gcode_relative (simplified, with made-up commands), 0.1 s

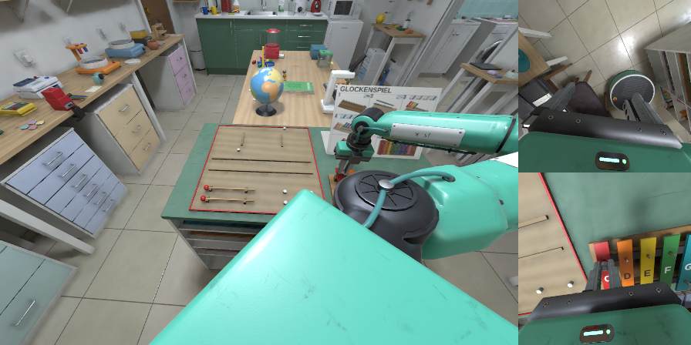R 192 -613 77, 0 0 -100, -80 -60 0, 13. L 442 446 318, 0 0 -100, 0 -100 0, 110. Base. Head -46 48. Camera 106 -57 579, 46 -48 -75, -72 -69 0

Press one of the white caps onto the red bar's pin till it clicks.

T1 G91 G1 X0.0 Y-0.5 Z-1.5 A0.0 B0.0 C0.0 S0.0
